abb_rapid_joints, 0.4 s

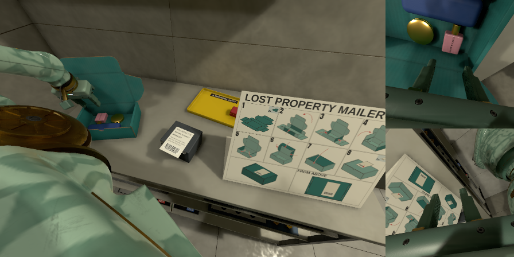R joints 104 65 -73 110 148 -111 -13, 477 -255 255, -4 37 -93, -99 -12 -1, 35. L joints 67 128 -91 107 103 -42 43, 225 690 106, 22 26 -94, -76 65 0, 47. Torso joints 196. Base. Head 45 50. Camera 187 54 514, 45 45 -77, 71 -71 0
T_ROB_R: MoveAbsJ [104.3,64.7,-72.8,110.3,147.9,-110.6,-12.7], vmax, fine, tool0;
T_ROB_R: g_MoveTo 35.1;
T_ROB_L: MoveAbsJ [66.7,127.9,-91.2,106.8,103.4,-41.7,43.4], vmax, fine, tool0;
T_ROB_L: g_MoveTo 47.4;
Set_torso [196.0];
Set_base [0.0,0.0,0.0];
Set_head [45.0,50.0];

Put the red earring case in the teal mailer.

T_ROB_R: MoveAbsJ [104.5,64.8,-72.8,110.4,148.0,-110.6,-12.6], vmax, fine, tool0;
T_ROB_L: MoveAbsJ [63.3,125.9,-85.1,116.9,95.4,-43.2,55.6], vmax, fine, tool0;
T_ROB_L: g_MoveTo 68.4;
Set_head [44.8,50.0];
